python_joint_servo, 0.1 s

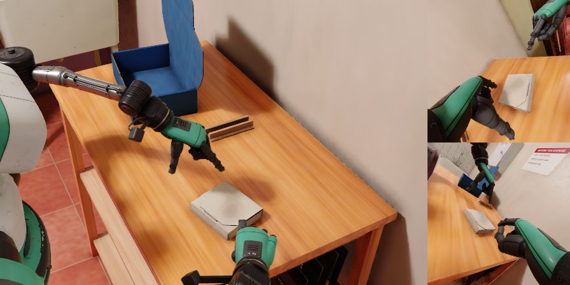R joints 75 55 -80 109 103 -23 -32, 507 -20 74, 20 44 -87, 35 80 49, 0, tips 32 78 95, 29 109 122, 5 40 64, -10 38 59, -22 37 54. L joints 50 84 -43 131 65 -50 30, 468 231 104, 14 -7 -99, -91 38 -16, 72, tips 15 12 123, 15 -105 124, 6 -43 74, -10 -41 66, -21 -39 60. Torso joints 235. Camera 238 -678 924, 22 75 -62, 96 -28 0
right.servo_j([1.305, 0.957, -1.388, 1.911, 1.801, -0.405, -0.551])
right.gripper.move(0.000)
right.move_thumb(0.032, 0.078, 0.095)
right.move_index(0.029, 0.109, 0.122)
right.move_middle(0.005, 0.040, 0.064)
right.move_ring(-0.010, 0.038, 0.059)
right.move_little(-0.022, 0.037, 0.054)
left.servo_j([0.876, 1.464, -0.759, 2.291, 1.136, -0.880, 0.528])
left.gripper.move(0.072)
left.move_thumb(0.015, 0.012, 0.123)
left.move_index(0.015, -0.105, 0.124)
left.move_middle(0.006, -0.043, 0.074)
left.move_ring(-0.010, -0.041, 0.066)
left.move_little(-0.021, -0.039, 0.060)
torso.move(0.235)

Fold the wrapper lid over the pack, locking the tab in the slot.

finish()
